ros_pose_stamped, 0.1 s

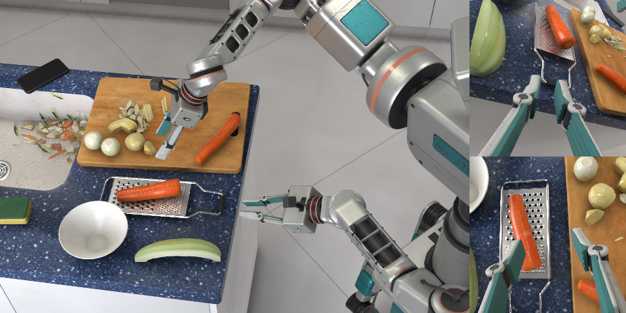R 619 -560 165, 40 -26 -88, -54 -84 0, 64. L 539 -307 90, 46 -77 -44, -75 -61 27, 20. Camera 1128 538 1549, -35 -53 -77, -81 59 -4
right_pose: {position: {x: 0.6188, y: -0.5599, z: 0.1650}, orientation: {x: 0.929, y: -0.274, z: 0.236, w: 0.072}}
right_gripper: {position: 0.0639}
left_pose: {position: {x: 0.5392, y: -0.3072, z: 0.0900}, orientation: {x: 0.793, y: -0.301, z: 0.417, w: 0.326}}
left_gripper: {position: 0.0200}

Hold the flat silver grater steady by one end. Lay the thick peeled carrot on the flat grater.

finished: true
